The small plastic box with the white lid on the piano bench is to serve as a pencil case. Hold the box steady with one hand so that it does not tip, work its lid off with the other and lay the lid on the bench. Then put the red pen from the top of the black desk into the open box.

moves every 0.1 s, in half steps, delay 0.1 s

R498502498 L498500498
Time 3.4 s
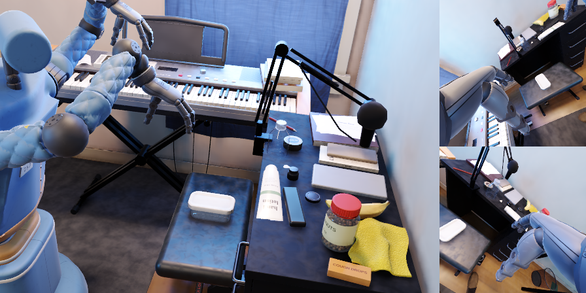C530 R472640536500600500600500492096t517487622i529606624m506607625r482607621e424614466 L431618632500600500400500508096t517513622i529394623m506393625r482393621e384624686

hold
Lr501511502
Lr504542495
Lr505563468
R496500498 Lr504553450
Lr501526455
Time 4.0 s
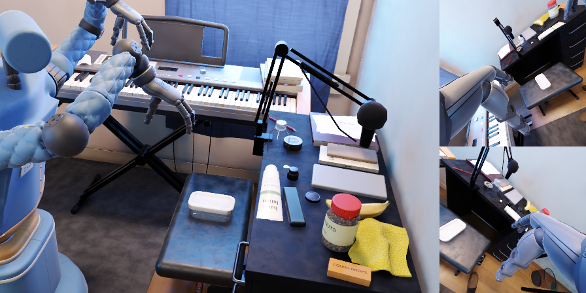C530 R472640536500600500600500492096t517487622i529606624m506607625r482607621e424614466 L431618632500600500400500508096t517513622i529394623m506393625r486434615e384624686

hold
L496502498r500502492
Lr500500495
Rt500499499i500502499 Lr500499496
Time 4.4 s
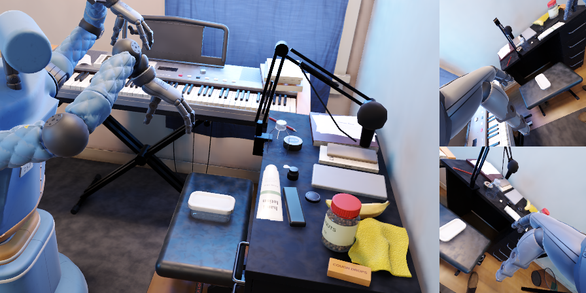C530 R472640536500600500600500492096t517487622i529606624m506607625r482607621e424614466 L431618632500600500400500508096t517513622i529394623m506393625r487461571e384624686

Rt500492497i501509496m500505498r500502499
Rt500484491i502518489m500514492r499510495
Rt500480488i502521486m500520487r498518489
Rt500483487i502518486m500519485r498518487
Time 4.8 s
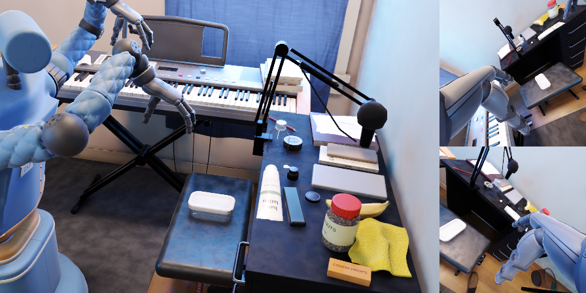C530 R472640536500600500600500492096t517480619i530612621m506612622r482610620e424614466 L431618632500600500400500508096t517513622i529394623m506393625r487460567e384624686

L498500498
Rr499508492
hold
Rt501500500i500498501m500500501r500501499
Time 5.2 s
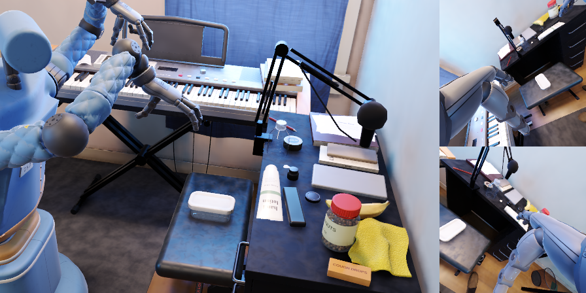C530 R472640536500600500600500492096t517464607i532630607m506631608r480628607e424614466 L431618632500600500400500508096t517513622i529394623m506393625r487460567e384624686

R498502498504504502500t500506505i499490508m500494506r501492507 L504510496
R498506496508512504500t500509509i498485511m500488510r501489510 L516522492498498500500
R500514496514524508500t500511509i498486510m500487510r501488509 L530542484494496498500
R502524498520536514500t500511506i499493505m500488508r501494504 L542560476490496496500
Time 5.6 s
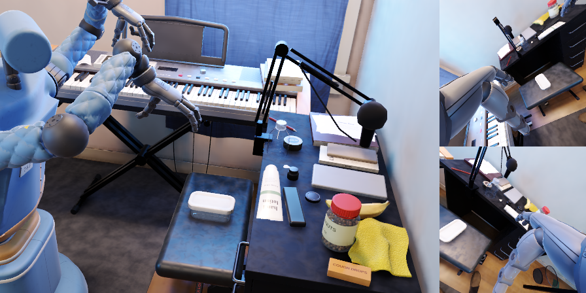C530 R472640536498600503599502488096t517468611i531622613m506626613r480624610e424615465 L433620632499600499400500507096t517513622i529394623m506393625r487460567e384625686

R502530504524542518500t500504502i500496503m500494504r501494504 L552574472486496494500
R502534506526546518500t500501500i500498501m500496502e506510508 L556580470484496494500
R502534504526548518500e502500506 L556582470480496492500
R502532504524548518500t500501499 L556582470478498490500
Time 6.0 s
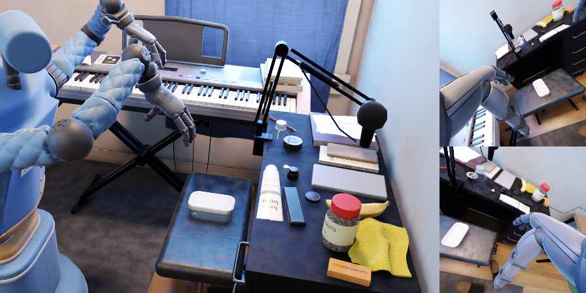C530 R473646538490597522590518460096t517477617i530614619m506615620r481615616e426618467 L444635626503599490400503504096t517513622i529394623m506393625r487460567e384632688

R502532506524548518500t500502501 L558584472476498490500
R502532508524550516500t500507503i500496502m500497501 L558584472474500490500
R502532508522550516500t500502501i500501500m500501500 L558584472472500490500
R500532508520550518500t500507502i500497501m500498500 L558584472470502490500
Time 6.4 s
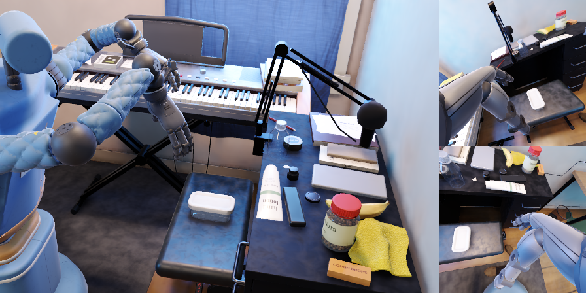C530 R474653540489590543566539436096t517479617i530612620m506613621r481614617e427621468 L458653619509596473401510502096t517513622i529394623m506393625r487460567e381639690

R502532506518550520500t500499500i500502499m500501500 L558586474466502490500
R502530508518550520500m500501500e504508510 L558586474464502490500
R502530508516552518500e502496512 L558586474464500492500
R500528508514552518500 L558586474464500494500
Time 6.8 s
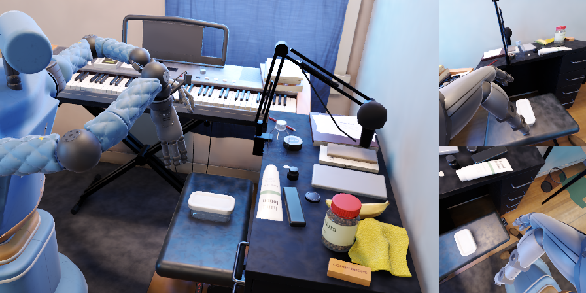C530 R475659543496581558532556424096t517481619i530612620m506614621r481614617e429625469 L471672613514586451401517500096t517513622i529394623m506393625r487460567e382644690

R502530510512550520500 L558586476462498498500
R502530512512550522500 L556584478462494500500
R500528510510550522500 L546574482466492504500
R500526508506548520500 L534564486470490508500
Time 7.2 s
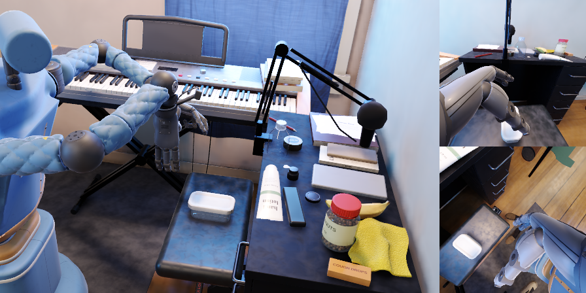C530 R476665546508575565492566425096t517480618i530613619m506614621r481614617e430628472 L484689607517569429402518494096t517513622i529394623m506393625r487460567e391648687

R500526508504544520500 L526552488474486508500
R500524508504540518500 L512542492480480508500
R500522506502538516500 L504534498486478510500
R500522506502540516500 L496532498490476510500
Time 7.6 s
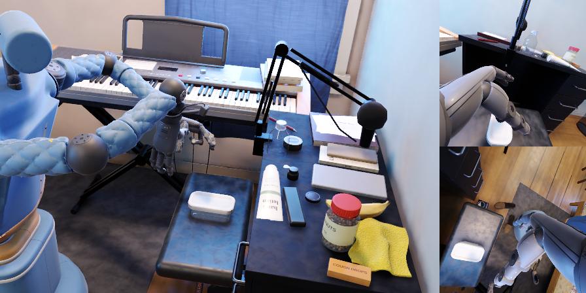C530 R477671548519575563458564436096t517480618i530613619m506614621r481614617e432632475 L490701604520555419402509482096t517513622i529394623m506393625r487460567e395659684

R504526506502546518500 L490532498492470508500
R504528506502550518500 L484534498494466506500
R504528508502552520500 L482534498494464504500
R504528508502552520500 L482532496494462502500e494548484
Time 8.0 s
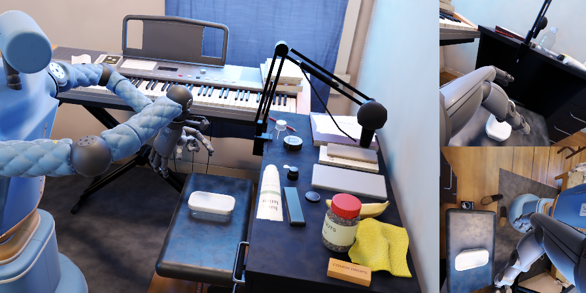C530 R479676549529578556431557456096t517480618i530613619m506614621r481614617e433635479 L489707605534551421408501461096t517513622i529394623m506393625r487460567e392670683

R504530510502552520500 L480532496496462502500
R504528510502554520500 L480530494498464500500
R504528510502554520500 L478532494498464500500
R504528512502552520500 L478530496498462500500
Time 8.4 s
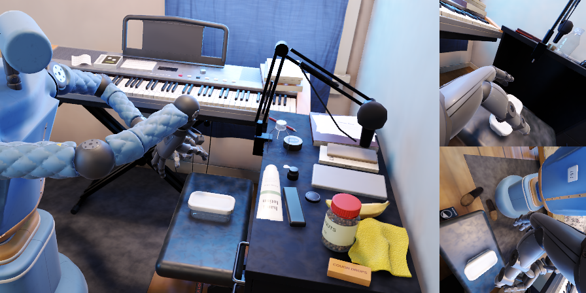C530 R480682551537582543411545489096t517480618i530613619m506614621r481614617e433639482 L485714604554549432422499437096t517513622i529394623m506393625r487460567e390681679

R506526512504552520500 L478530496498462498500
R504524514504552520500 L478532496498464498500e504558456
R504526514502552520500 L476532494500464498500e504556452
R504526514502552522500 L478530494500462498500e498562442
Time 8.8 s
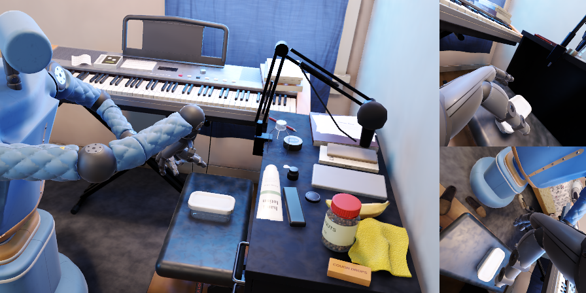C530 R482688554538588530409530527096t517480618i530613619m506614621r481614617e434643484 L481720604572548449443498418096t517513622i529394623m506393625r487460567e389694671

R502528514502554522500 L478530494500462496500e486572430
R502528514500554520500 L478530494500464496500e486566430
R502528514500552520500 L480530494502466496500e488554434
R502528514500552520500 L484522496502472496500e488544438
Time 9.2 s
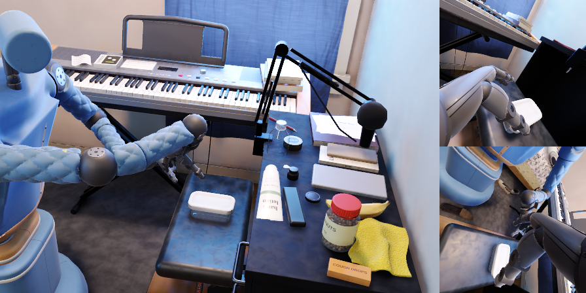C530 R483694557532594515423516562096t517480618i530613619m506614621r481614617e434647486 L477727604584546471468499405096t517513622i529394623m506393625r487460567e387708658

R504528512500552520500 L486516496500480496500e486534452
R504528512500554520500 L492510496500488498500e492520468
R504528512500554520500 L496506498
R504526512502554518500 L498502500500498500500
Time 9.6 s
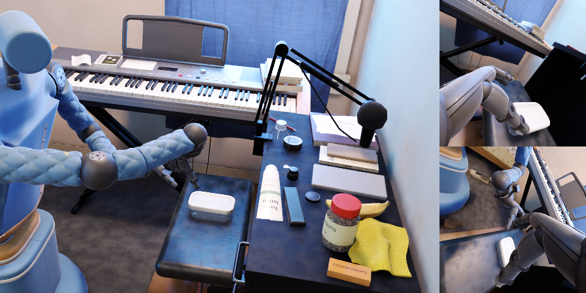C530 R484701560521598504452506587096t517480618i530613619m506614621r481614617e434650487 L475730604589544485484500401096t517513622i529394623m506393625r487460567e384715648

R504526512502554518500
R506526512502552516500
R508524510502550516500
R506520508504544512500 L498500498
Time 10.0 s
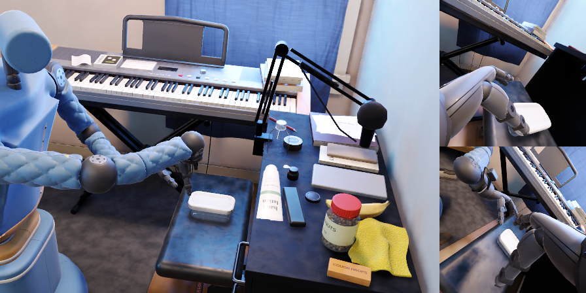C530 R485706563507600499490502599096t517480618i530613619m506614621r481614617e433652486 L475730604589544486485500401096t517513622i529394623m506393625r487460567e383716647

R504514506504532508500
R502510502502518504500
R498504500500508502500
hold
